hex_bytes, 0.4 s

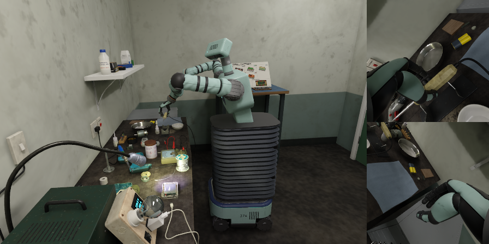R -61 372 1819, 0 100 0, -94 0 -34, 17, tips 13 25 105, 17 54 106, 3 55 105. L -150 442 1482, 0 100 2, 100 0 1, 16, tips 10 -24 104, 16 -52 105, 4 -53 106. Base. Camera 1303, -2 32 95, 100 5 0

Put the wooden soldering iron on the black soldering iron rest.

800800800800800800C8C8008008008008008008008008007647BE9C27F58097A7FAD800800800800800800800800800800800800
